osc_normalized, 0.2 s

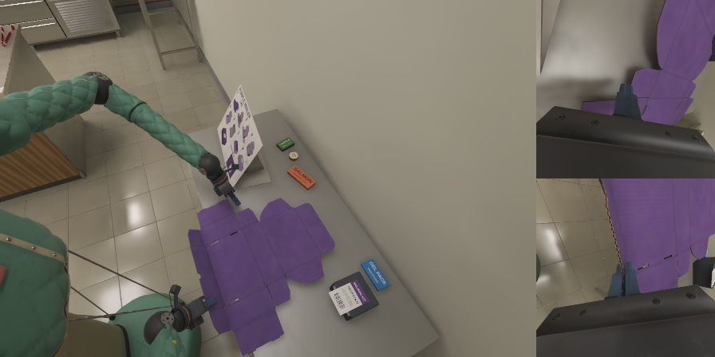R 441 -95 832, 65 21 -73, 75 0 66, 3. L 657 233 855, 31 -52 -80, 0 -84 54, 0. Base. Camera 529 -328 1814, 25 53 -81, 91 -41 2

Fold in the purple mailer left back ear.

[0.039, 0.001, 0.002, -0.001, 0.205, 0.001, 1.00, 0.000, 0.000, 0.000, 0.000, 0.000, 0.000, 1.00, 0.000, 0.000, 0.000]
